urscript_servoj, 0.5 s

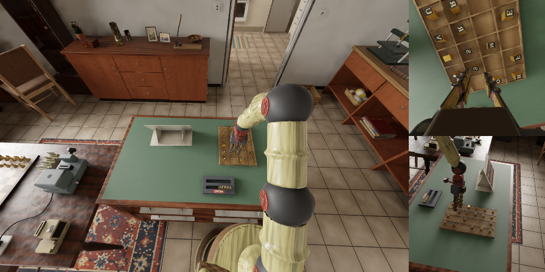R joints -13 46 -3 108 0 30 16, 603 137 64, 0 0 -100, -5 -100 0, 32. Torso joints 258. Base. Camera 52 211 940, 58 14 -81, 23 -97 0
servoj([-0.2339, 0.7957, -0.0534, 1.8783, -0.0019, 0.5168, 0.2855])
rq_move(193)
set_torso([0.258])
set_base([0.000, 0.000, 0.0000])

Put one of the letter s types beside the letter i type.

servoj([-0.2310, 0.8197, -0.0637, 1.8276, -0.0049, 0.5551, 0.2348])
set_base([0.000, 0.000, 0.0001])
